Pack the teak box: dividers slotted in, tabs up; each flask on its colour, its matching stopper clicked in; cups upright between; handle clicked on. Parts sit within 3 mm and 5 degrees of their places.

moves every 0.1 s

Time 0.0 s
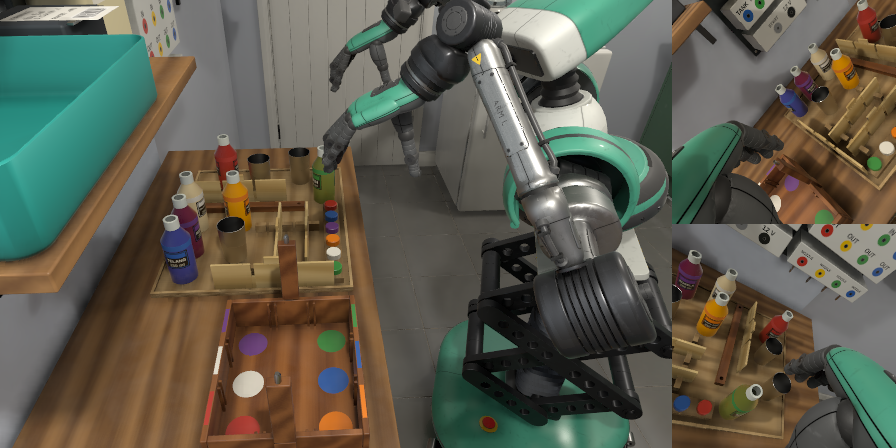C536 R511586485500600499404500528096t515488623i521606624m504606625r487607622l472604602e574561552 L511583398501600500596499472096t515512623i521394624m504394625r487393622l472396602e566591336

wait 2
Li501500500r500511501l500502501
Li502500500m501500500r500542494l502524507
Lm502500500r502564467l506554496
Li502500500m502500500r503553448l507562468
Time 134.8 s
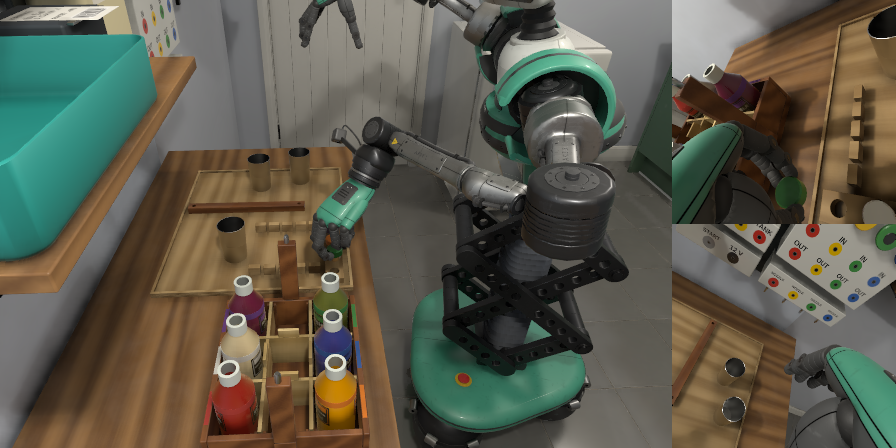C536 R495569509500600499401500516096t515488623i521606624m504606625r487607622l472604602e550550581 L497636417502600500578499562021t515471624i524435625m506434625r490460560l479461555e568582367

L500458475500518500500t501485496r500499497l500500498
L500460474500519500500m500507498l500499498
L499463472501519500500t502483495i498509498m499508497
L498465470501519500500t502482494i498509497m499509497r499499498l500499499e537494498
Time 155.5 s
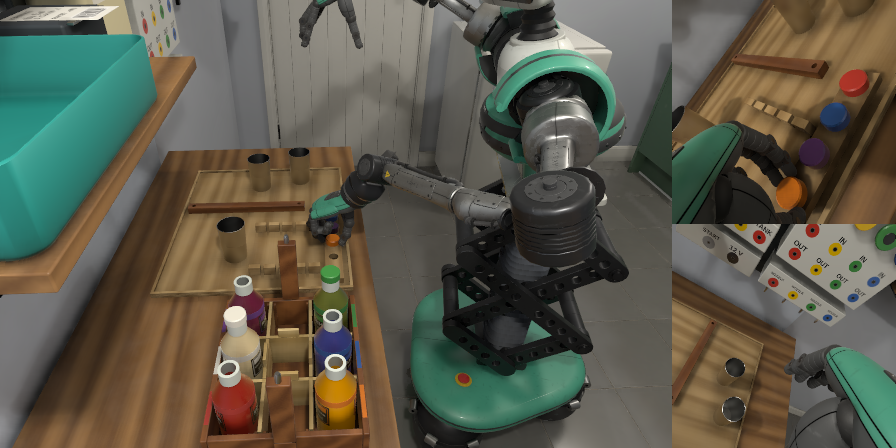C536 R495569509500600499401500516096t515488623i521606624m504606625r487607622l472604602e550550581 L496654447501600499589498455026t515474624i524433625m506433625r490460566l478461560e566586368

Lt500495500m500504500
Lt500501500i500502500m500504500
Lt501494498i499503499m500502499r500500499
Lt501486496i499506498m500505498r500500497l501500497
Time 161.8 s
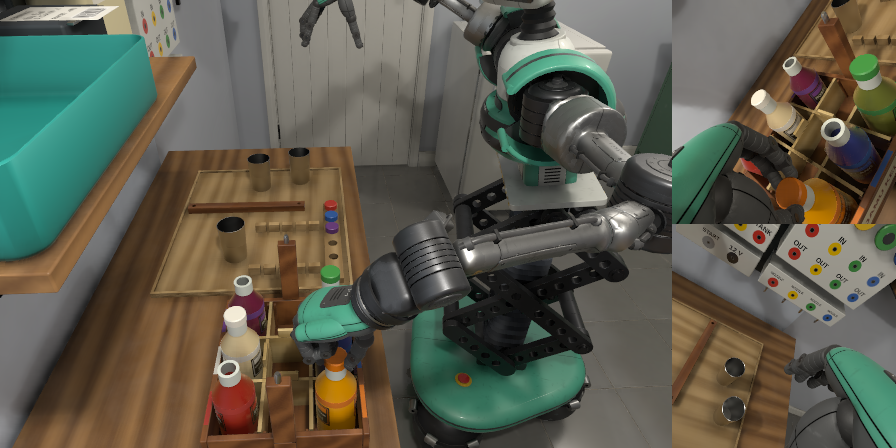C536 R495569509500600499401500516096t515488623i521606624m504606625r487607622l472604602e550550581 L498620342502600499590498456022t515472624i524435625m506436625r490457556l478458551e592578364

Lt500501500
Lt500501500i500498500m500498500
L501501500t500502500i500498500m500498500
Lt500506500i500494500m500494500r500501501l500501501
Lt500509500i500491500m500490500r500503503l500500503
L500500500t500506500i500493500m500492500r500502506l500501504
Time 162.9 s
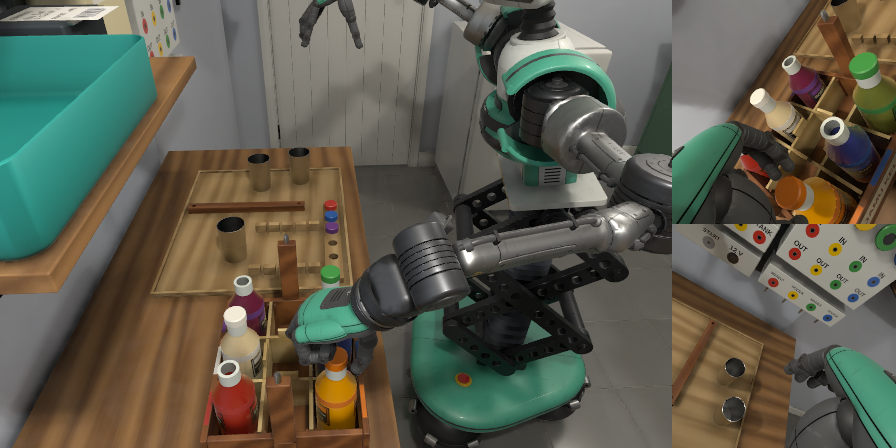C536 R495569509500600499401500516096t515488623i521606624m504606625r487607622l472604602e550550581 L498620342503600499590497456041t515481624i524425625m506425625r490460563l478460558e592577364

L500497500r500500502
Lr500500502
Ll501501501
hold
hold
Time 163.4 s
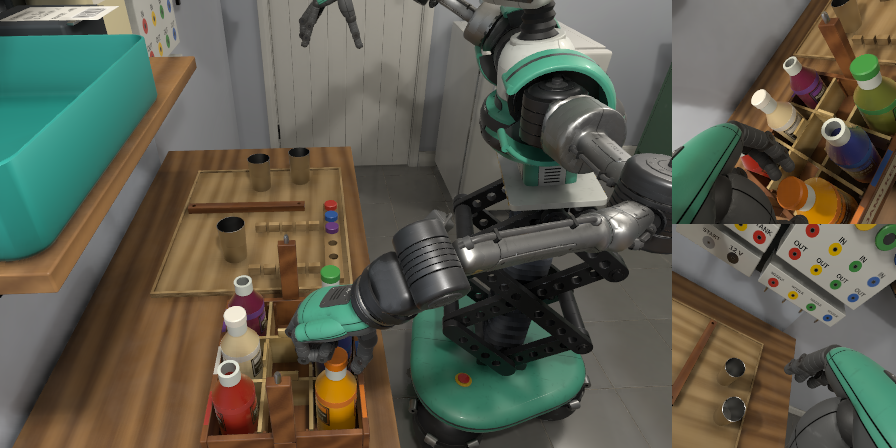C536 R495569509500600499401500516096t515488623i521606624m504606625r487607622l472604602e550550581 L498620342503600499590497456041t515481624i524425625m506425625r490460566l479461560e592577364

L500493501
L501487502
L501486509
L502487517
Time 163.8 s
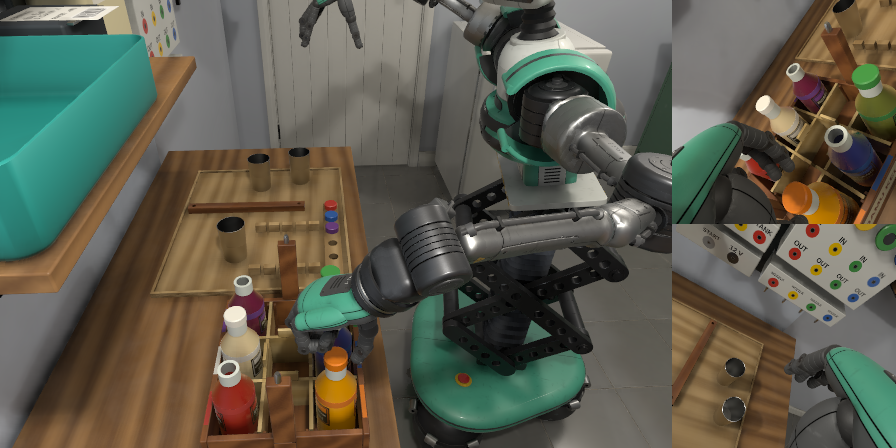C536 R495569509500600499401500516096t515488623i521606624m504606625r487607622l472604602e550550581 L498615343503600499590497456041t515481624i524425625m506425625r490460566l479461560e593577364

L503487527
L503486536
L504486546
L504489552500501501500e513501501
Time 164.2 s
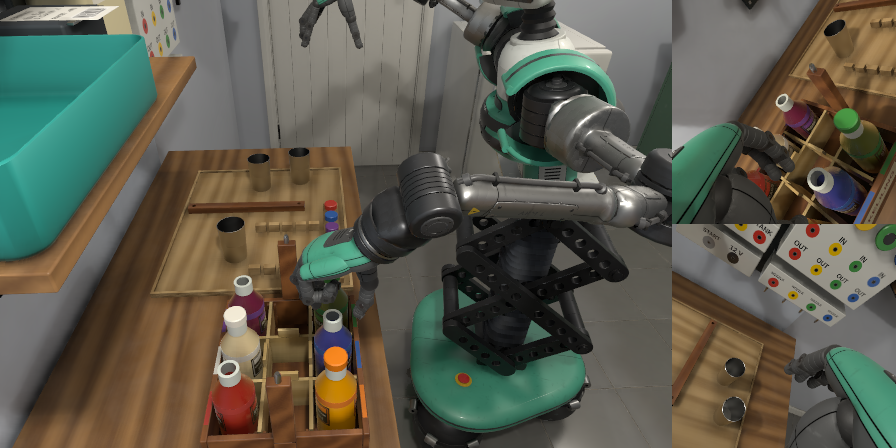C536 R495569509500600499401500516096t515488623i521606624m504606625r487607622l472604602e550550581 L499610358503600499590497456041t515481624i524425625m506425625r490460566l479461560e598576365

L503495555
L502502556
L501510555
L501516554
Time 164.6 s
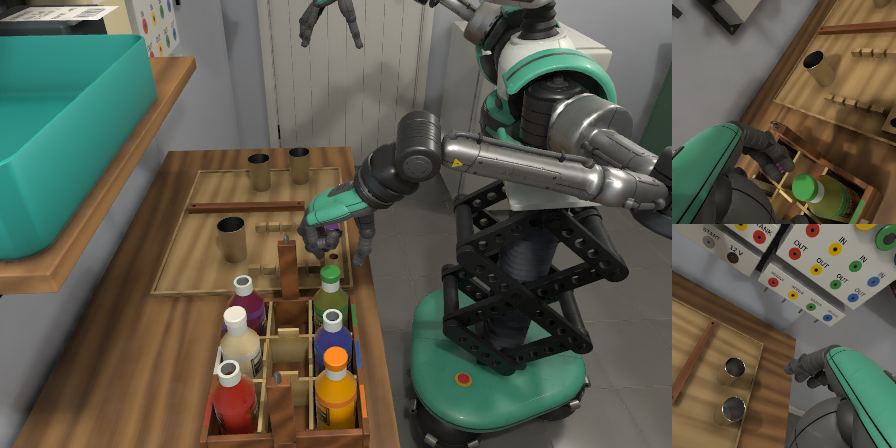C536 R495569509500600499401500516096t515488623i521606624m504606625r487607622l472604602e550550581 L499610379502600498590498456041t515481624i524425625m506425625r490460566l479461560e602575365

L501521552501501500500
L500523551
L500523551e489502498
L500523552501500501500e482504499
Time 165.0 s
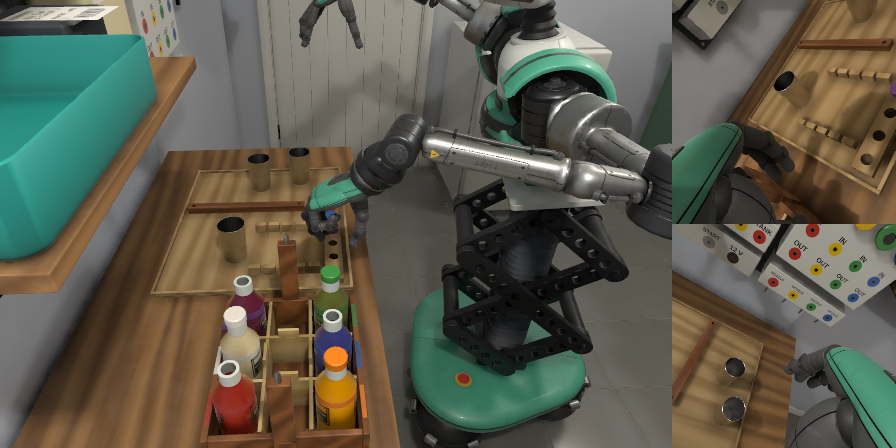C536 R495569509500600499401500516096t515488623i521606624m504606625r487607622l472604602e550550581 L499620405502600499589498455041t515481624i524425625m506425625r490460566l479461560e598575365

L499520552
L499518553
L499518553
L499520553t500501500i500499500m501499500
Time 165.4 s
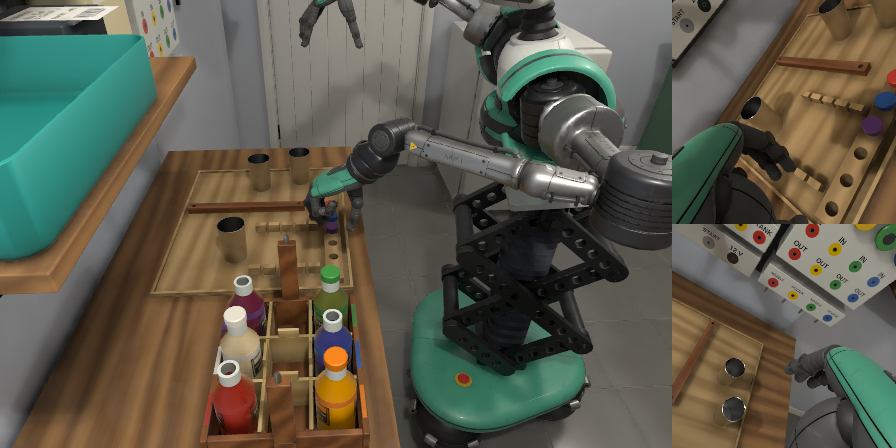C536 R495569509500600499401500516096t515488623i521606624m504606625r487607622l472604602e550550581 L498628427501600499589499455041t515481624i524425625m506425625r490460566l479461560e586577364

L498522552
L498522550
L498520544
L498518537
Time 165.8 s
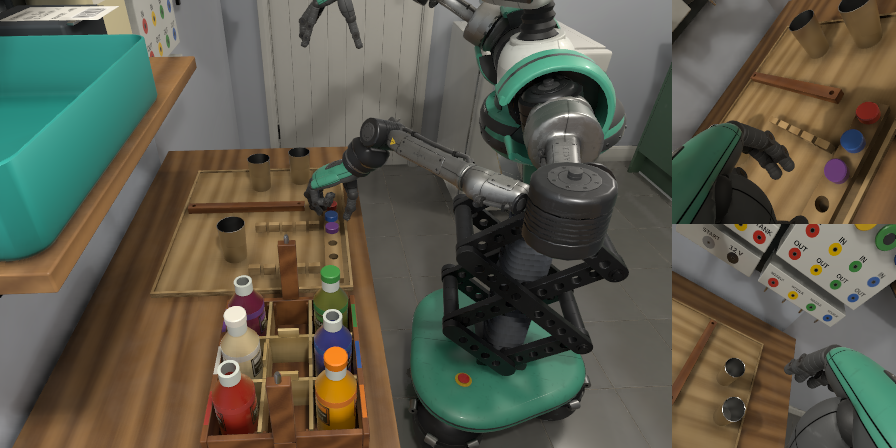C536 R495569509500600499401500516096t515488623i521606624m504606625r487607622l472604602e550550581 L497637447501600499589499455042t515482624i524425625m507424625r490460566l479461560e567583368

L499515528
L500511520
L500505510
L500501503
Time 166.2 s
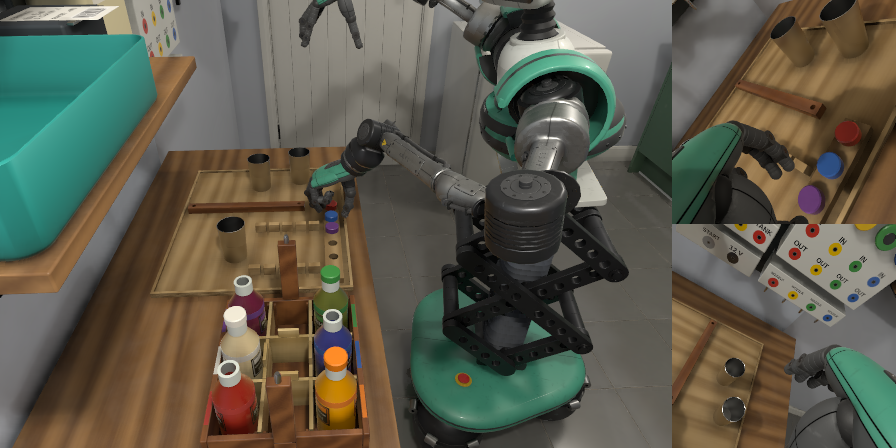C536 R495569509500600499401500516096t515488623i521606624m504606625r487607622l472604602e550550581 L496643458501600499589499455042t515482624i524425625m507424625r490460566l479461560e558587372

hold
L500500500
L500501500500501500500t500497500i500503500m500502500
L500507500i500501500m500501500
L500515500500501500500t501491499i499504500m499504500r500499498l500499498e499501501
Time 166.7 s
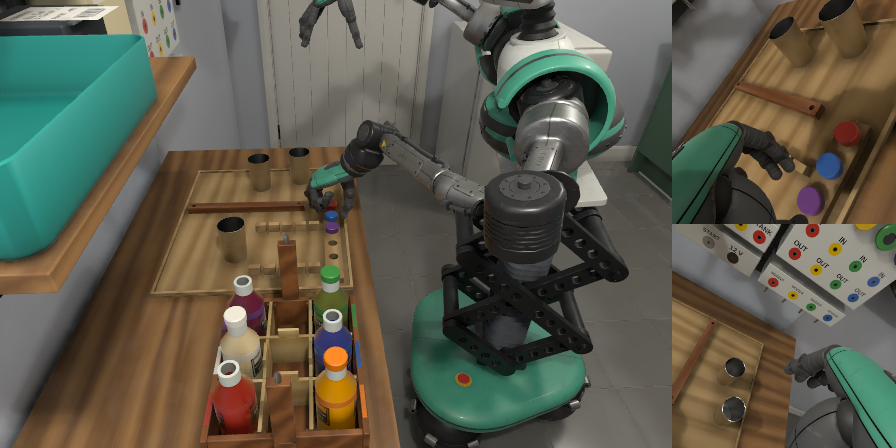C536 R495569509500600499401500516096t515488623i521606624m504606625r487607622l472604602e550550581 L496643458500600499589499454040t515481624i524426625m507425625r490460566l479461560e558588372

L500520500t500498500i500502500r500499500l500500499e498501501
L500520500t500496500i500503500m500502500r500500499l500500499
L500517500t499501501r500500501l500500501
L500512500t500497500i500505500m500504500
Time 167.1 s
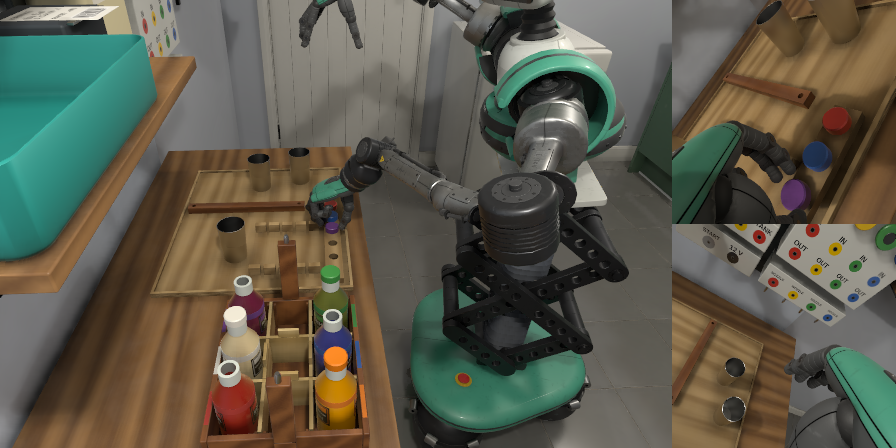C536 R495569509500600499401500516096t515488623i521606624m504606625r487607622l472604602e550550581 L496652458501600499589499454032t515476624i524429625m506428625r490460565l479461559e557589372

L500506500t500497500
Lt500496500i500505500
Lt500496500i500505500m500504500
Li500505500m500504500
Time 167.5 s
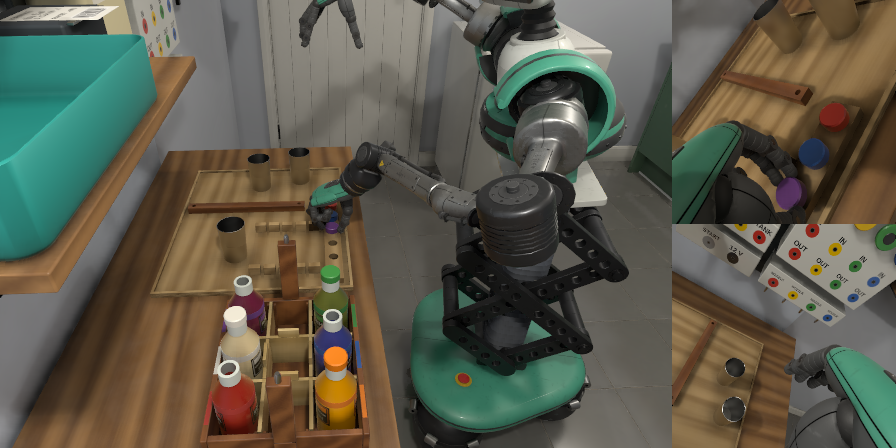C536 R495569509500600499401500516096t515488623i521606624m504606625r487607622l472604602e550550581 L496654458500600499589499454025t515473624i524434625m506432625r490460566l479461560e557589372

Lt500501500i500499500
Lm500504501
Lt500495499i499504499m500501500
Lt501486496i499508498m500503498r500500498l500500498
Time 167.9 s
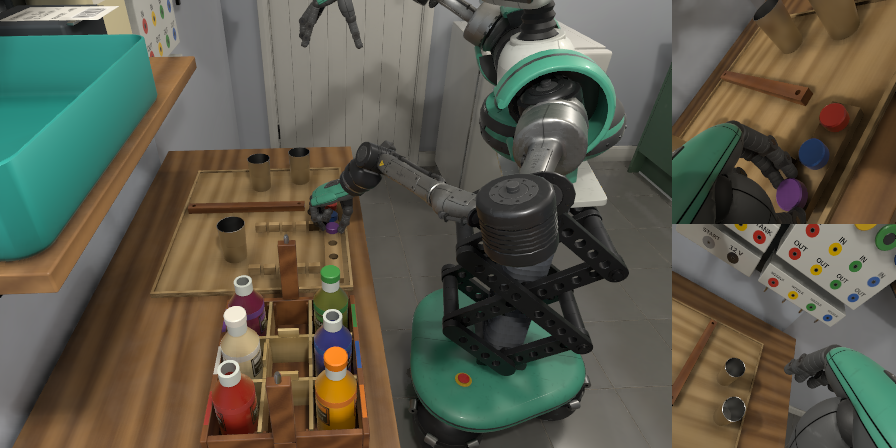C536 R495569509500600499401500516096t515488623i521606624m504606625r487607622l472604602e550550581 L496654458500600499589499454024t515474624i524434625m506435626r490460566l479461560e557589372

L500499500t501488498i499507499m500502498r500500497l501500497
L500490499t501488497i499506499m500504498
L498480496t501487497i499508498m500505498r500500497l501499497
L494474489m500506498r500500497
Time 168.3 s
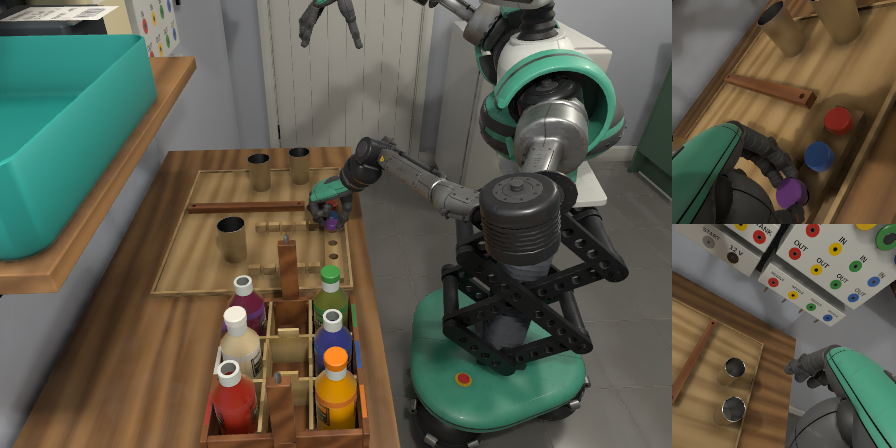C536 R495569509500600499401500516096t515488623i521606624m504606625r487607622l472604602e550550581 L495650457500600499589499454021t515471624i524435626m506434625r490460563l479460557e558588372

L489471481t502486496i499510497m500507498l500500498
L484469472t502485496r500500497l500500498
L481469465l500500498
L479469461
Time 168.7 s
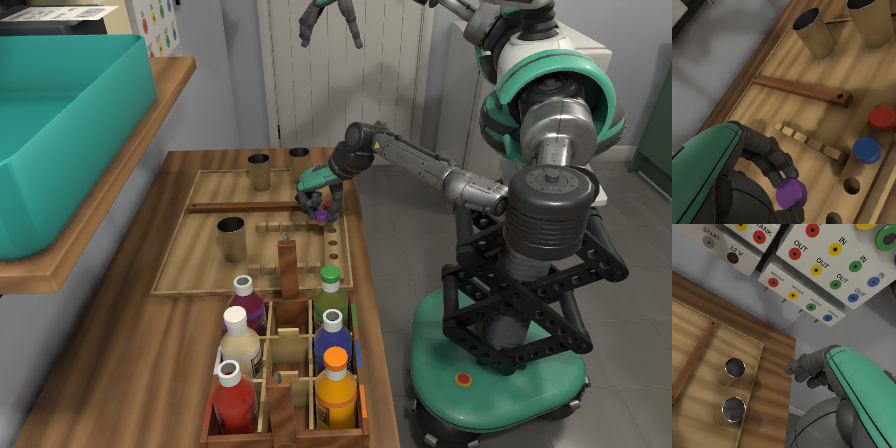C536 R495569509500600499401500516096t515488623i521606624m504606625r487607622l472604602e550550581 L489637446500600499589499454021t515471624i525436625m506435625r491460559l479460554e564583368

L478470460r499499498l500499498
L478470459
L478471458t503483495i498510497m500507497r500499498l500499498
L478472458500499500500t503482495m500508497r500499498
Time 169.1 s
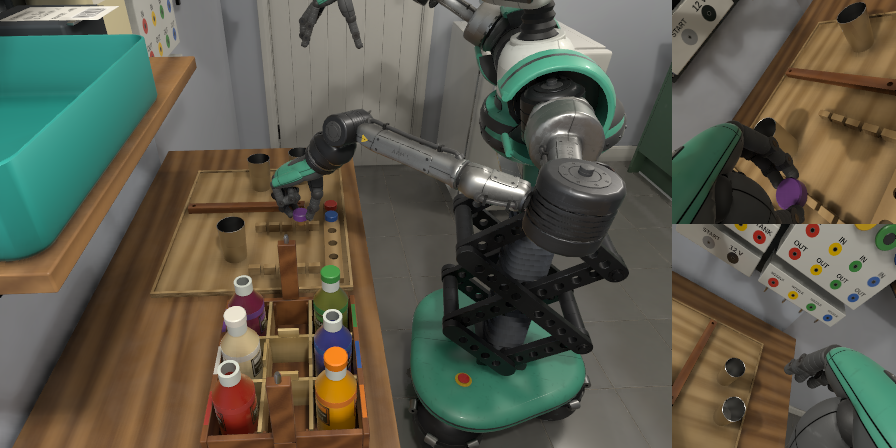C536 R495569509500600499401500516096t515488623i521606624m504606625r487607622l472604602e550550581 L481626430501600499589499454021t515471624i525436625m506435625r490459558l479459552e570580367

L478473458t503480494i498511497l500499499
L478473457r499499499
L479473457r500498499
L481476455
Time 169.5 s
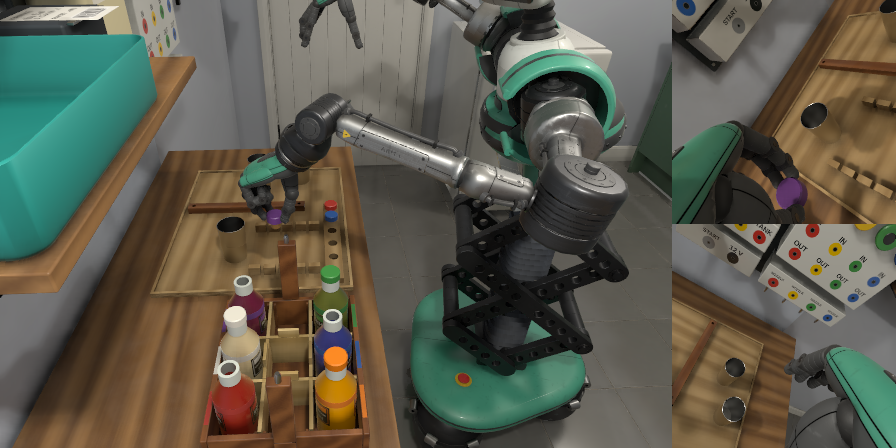C536 R495569509500600499401500516096t515488623i521606624m504606625r487607622l472604602e550550581 L471613409501600500589499454020t515471624i525436626m507435625r490458556l478458551e569580367

L482480454
L484487453500499499500
L487497453
L491506460
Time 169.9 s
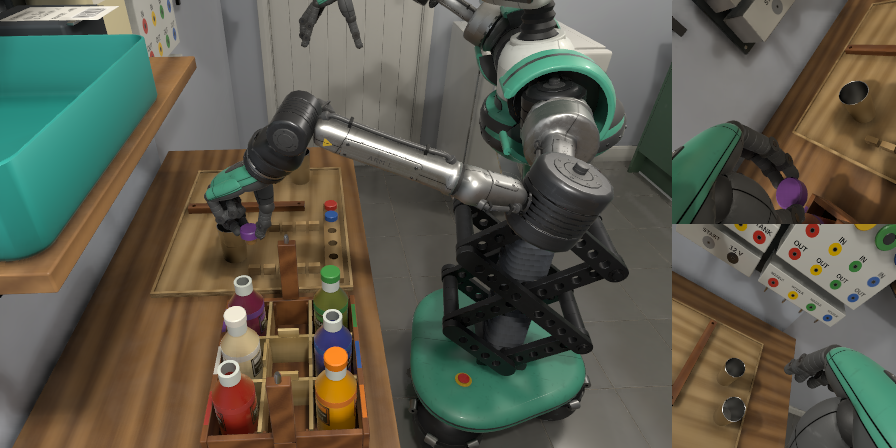C536 R495569509500600499401500516096t515488623i521606624m504606625r487607622l472604602e550550581 L465607389502600500589498455020t515471624i525436626m507435625r490457555l478458551e565580368

L494512469
L496515481
L499516492
L500510498
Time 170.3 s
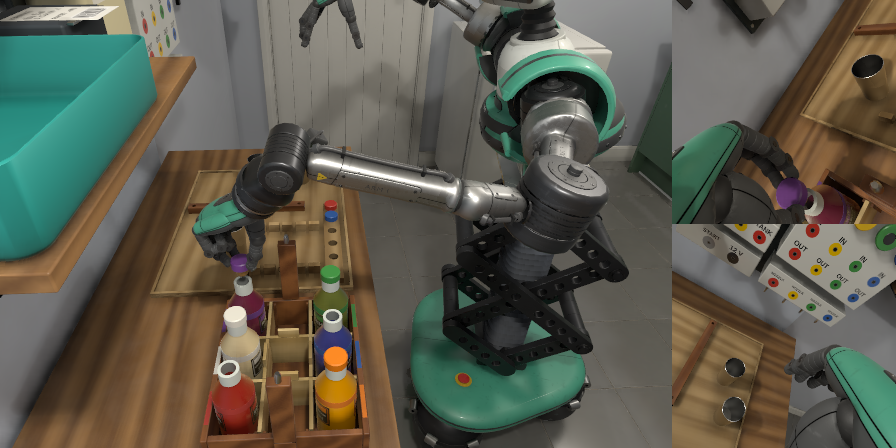C536 R495569509500600499401500516096t515488623i521606624m504606625r487607622l472604602e550550581 L463613379502600500589498455020t515471624i525436626m507435625r490457555l478458551e565581368

hold
L500500500
hold
hold
L500503500
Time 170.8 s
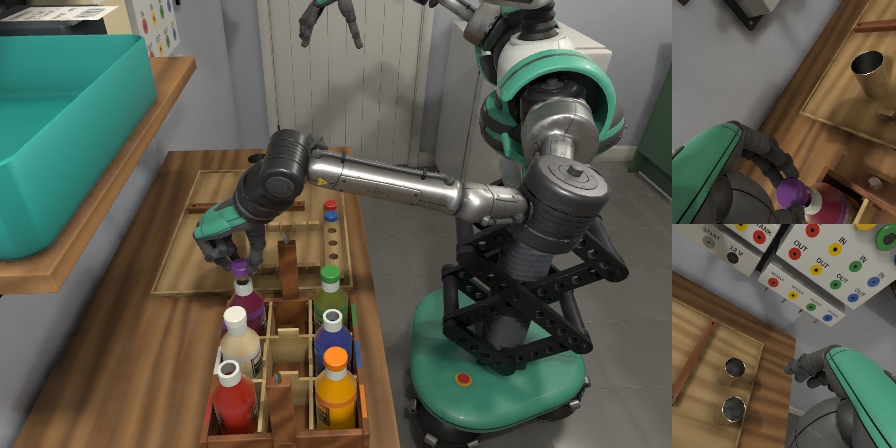C536 R495569509500600499401500516096t515488623i521606624m504606625r487607622l472604602e550550581 L463615379502600500589498455020t515471624i525436626m507435625r490457555l478458551e565581368

L500506500
L500507500
L500506500
L500504500
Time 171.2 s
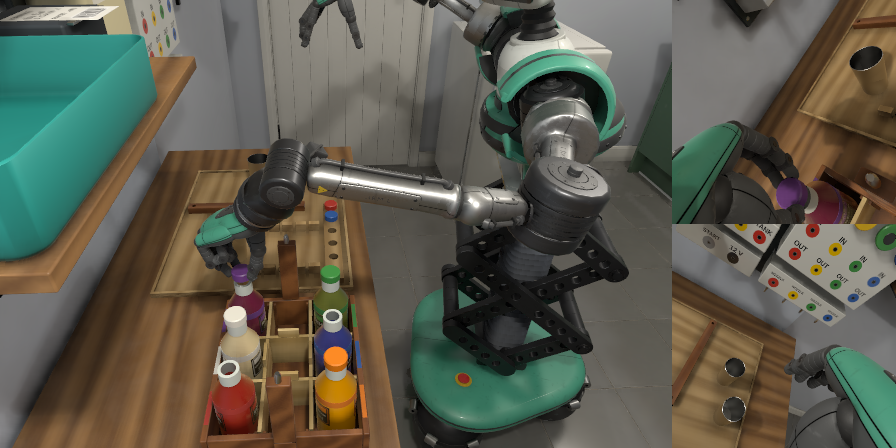C536 R495569509500600499401500516096t515488623i521606624m504606625r487607622l472604602e550550581 L463618379502600500589498455020t515471624i525436626m507435625r490457555l478458551e565581368

Lt503481494i497512496
hold
hold
L501502500t504472490i497516495m499512495r499500500
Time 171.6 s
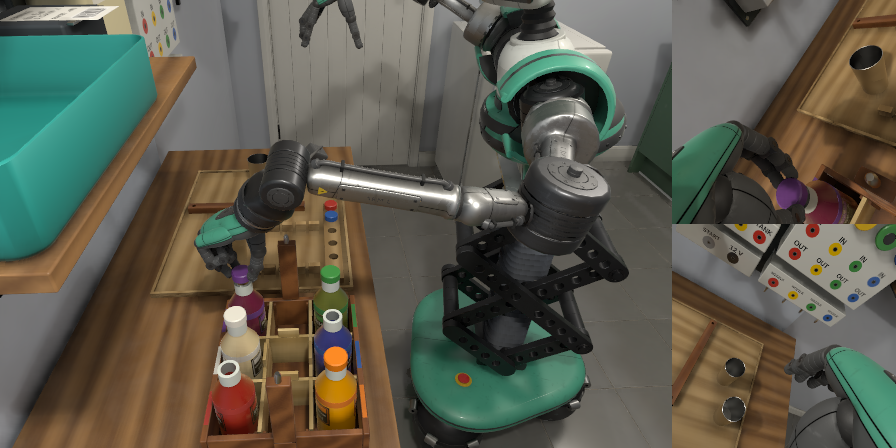C536 R495569509500600499401500516096t515488623i521606624m504606625r487607622l472604602e550550581 L463618379502600500589498455020t516471624i524436626m507435625r490457555l478458551e565581368

L501505499t504470488i497517494m499513494
L500508499t504469488i497518494m499514494
L500509500
L501510500
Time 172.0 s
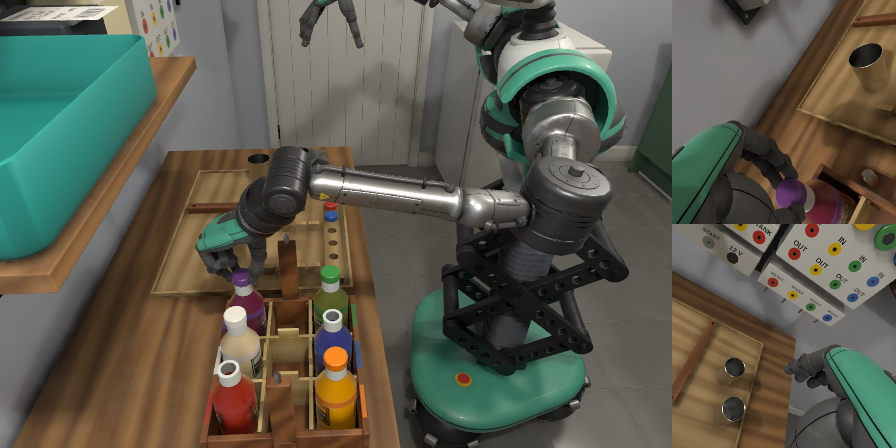C536 R496569509500600499401500516096t515488623i521606624m504606625r487607622l472604602e550550581 L463620379501600500589499455020t516471624i523436626m506436625r490457555l478458551e566581368

L500514499
L500516499
L500517499
hold
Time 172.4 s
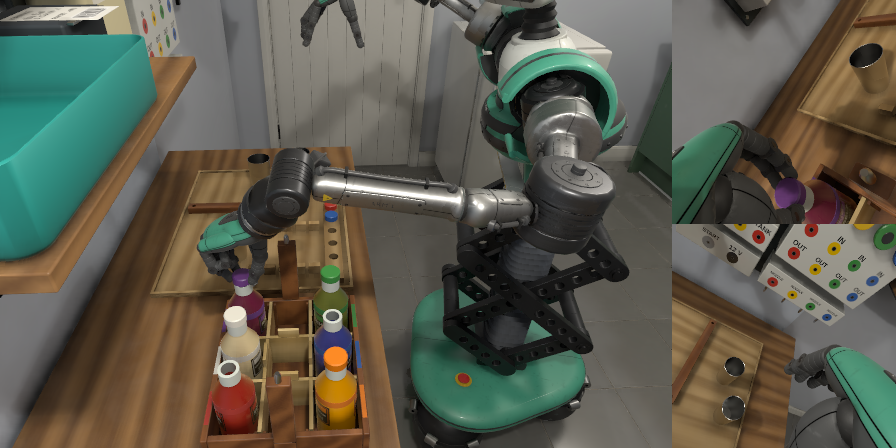C536 R496569510499600499401500516096t515488623i521606624m504606625r487607622l472604602e550550581 L463620379500600500589500455020t516471624i523436626m506436624r490457556l478458551e566581368

hold
L500511499
L500506499
L500504499
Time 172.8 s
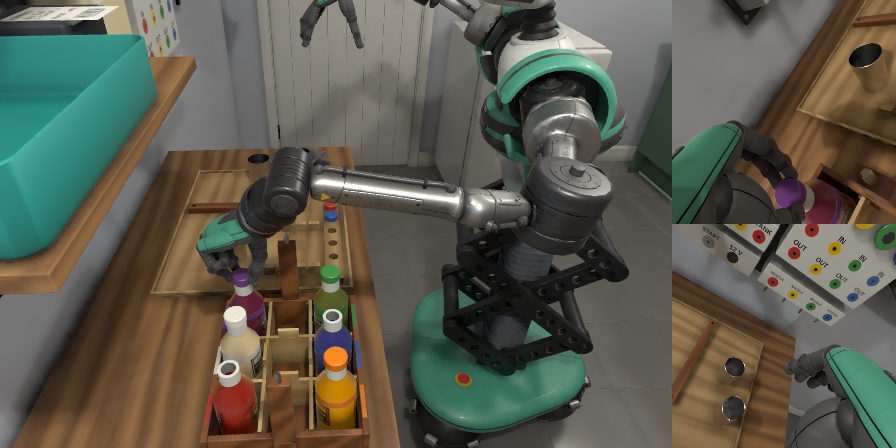C536 R496569509500600499401500516096t515488623i521606624m504606625r487607622l472604602e550550581 L463620379501600500589499455020t516471624i523436626m506436625r490457556l478458551e566581368

L500503499t502476492i499513496m500510496
Lt500492498i500505499m500504499
L500503500t500501500i500499500m500499500
Lt500501500
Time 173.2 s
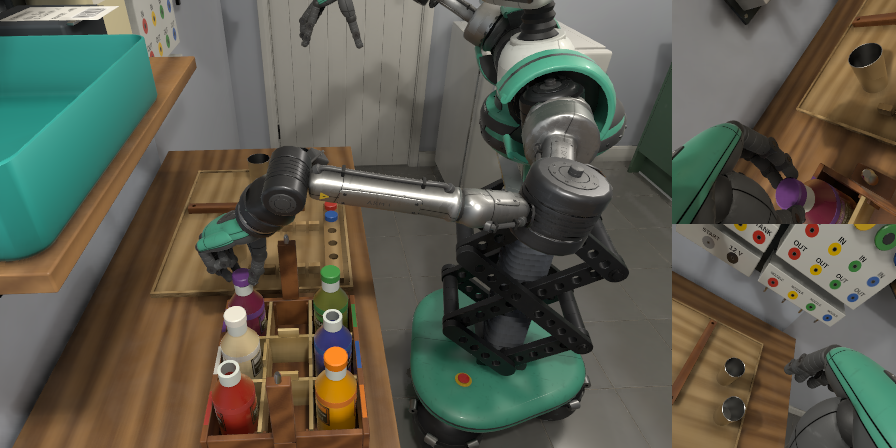C536 R495569509500600499401500516096t515488623i521606624m504606625r487607622l472604602e550550581 L463619379502600500589499455022t515472624i524435626m506435625r490457556l478458551e566581368

Lt500501500i499498500m500498500
Lt500502500i499498500m500498500
Lt500505500i499494500m500494500r500501501l500501501
Lt500510499i500490499m500489500r500501502l500500503
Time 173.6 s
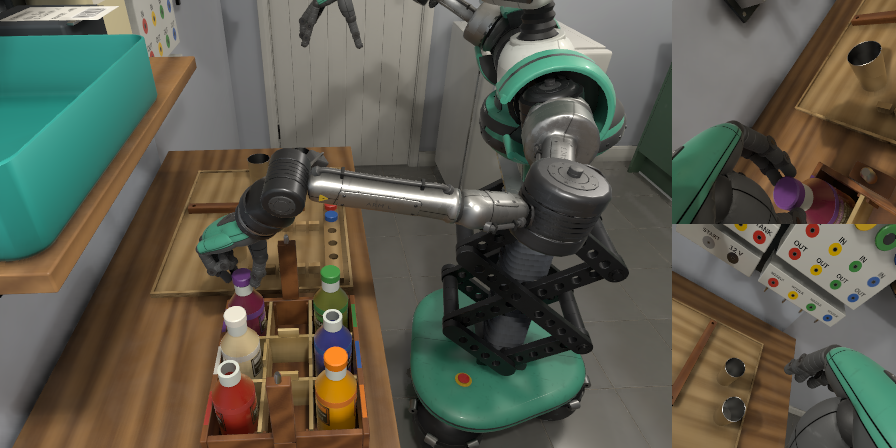C536 R495569509500600499401500516096t515488623i521606624m504606625r487607622l472604602e550550581 L463620379502600500589498455030t515476625i523430626m506430625r490457556l478458551e566581368

Lt500507500i501492499m501492500r500502506l500501504
Lt500504500i501496500m501497500r500501504l501502506
Li501500500r500501507
Lt500499500i500501500r500501505l501501502
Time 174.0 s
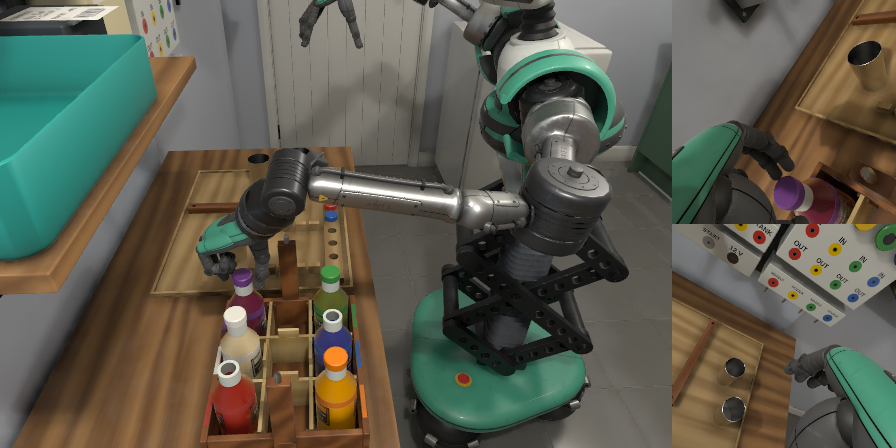C536 R495569509500600499401500516096t515488623i521606624m504606625r487607622l472604602e550550581 L463620379502600500589498455042t515482624i524425625m507425625r490459563l478460557e566581368

Lr500501504l500500502
L500498500r500500502
L500497500r500500501
hold
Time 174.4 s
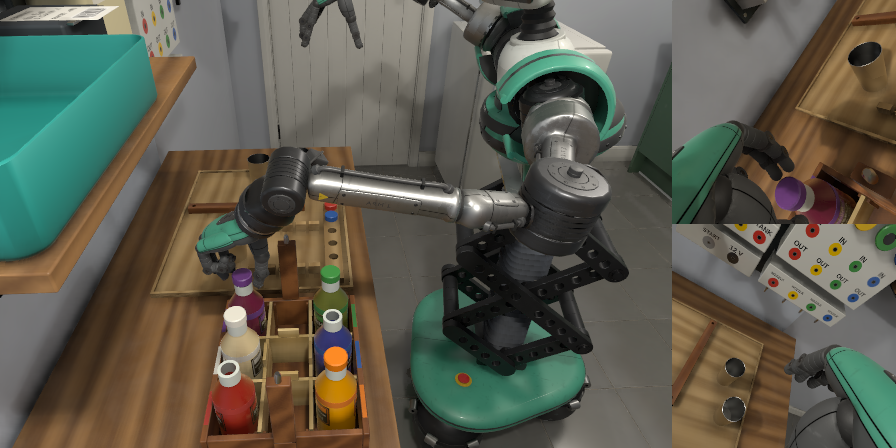C536 R495569509500600499401500516096t515488623i521606624m504606625r487607622l472604602e550550581 L463620379502600500589498455041t515481624i524425625m507425625r490460566l478460559e565581368

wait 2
Lt500495500i500504500m500504500l501501501
hold
Li500504500m500504500
Lt500496500i500504500m500504500
